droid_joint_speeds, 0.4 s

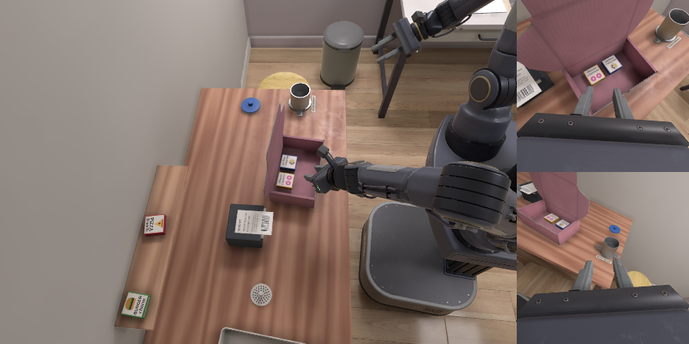R joints 63 3 7 131 77 47 16, 376 -366 1052, 81 29 -52, 49 -82 31, 34. L joints -2 38 8 115 30 -5 112, 525 63 963, 52 -39 -76, -61 -79 -1, 34. Torso joints 571. Base. Camera 505 579 1904, 17 -46 -87, -97 -21 -8

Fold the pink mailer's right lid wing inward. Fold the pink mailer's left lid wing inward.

[-0.61, 0.47, 0.27, -0.60, -0.85, -0.41, 0.97, 0.69, 0.44, -0.03, 0.07, -0.55, -0.34, 1.01, -0.43, 0.69, 0.000, 0.000, 0.000, 0.000]
